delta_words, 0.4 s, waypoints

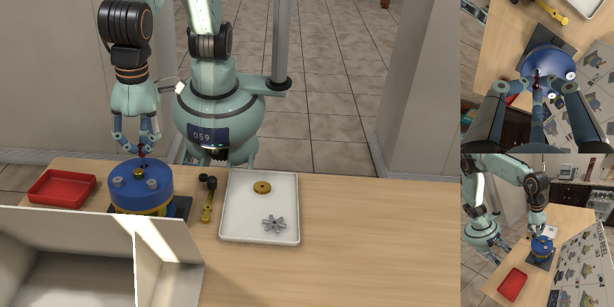R -179 479 722, -1 100 0, -10 0 -100, 10, tips 0 -14 146, 10 5 146, -12 7 146. Base. Camera 661, 0 57 82, 100 0 0

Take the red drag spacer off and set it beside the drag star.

R right 12 up 58 near 3 tipaway 0 close 10t500508496i489494494m510493494 B499500500
